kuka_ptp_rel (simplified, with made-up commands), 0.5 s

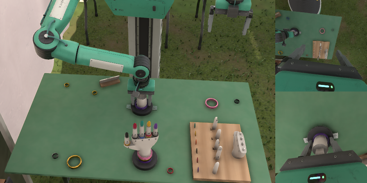R joints 71 10 -104 101 -112 77 -89, 426 62 35, -1 1 -100, 9 -100 -1, 61. L joints 123 78 -95 130 -67 106 -125, 380 362 417, 0 0 -100, 0 100 0, 110. Torso joints 666. Base. Camera 1388 207 1094, -69 -12 -71, -16 99 -1

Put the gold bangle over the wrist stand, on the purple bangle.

R: PTP_REL {A1 1.03, A2 0.27, A3 0.80, A4 1.23, A5 1.01, A6 1.00, A7 0.40}
R: GRIP(69.4)
